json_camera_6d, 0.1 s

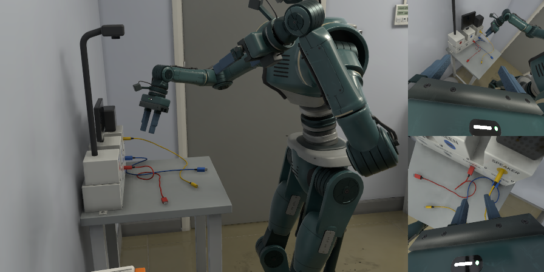R -204 -25 1529, -26 97 -1, -73 -19 66, 37. L 78 -166 978, -56 30 77, 74 -24 63, 110. Base. Camera 576, -2 -96 -29
{"right": {"position": [-0.204, -0.025, 1.529], "rotation": [-0.632, -0.178, -0.754, -0.730, -0.190, 0.656], "gripper": 0.037}, "left": {"position": [0.078, -0.166, 0.978], "rotation": [-0.376, -0.923, 0.084, 0.739, -0.244, 0.628], "gripper": 0.110}, "base": [0.000, 0.000, 0.000]}

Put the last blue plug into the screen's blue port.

{"right": {"position": [-0.189, -0.025, 1.527], "rotation": [-0.521, -0.155, -0.839, -0.827, -0.151, 0.542], "gripper": 0.037}, "left": {"position": [0.078, -0.166, 0.978], "rotation": [-0.377, -0.923, 0.084, 0.739, -0.244, 0.629], "gripper": 0.110}, "base": [0.000, 0.000, 0.000]}
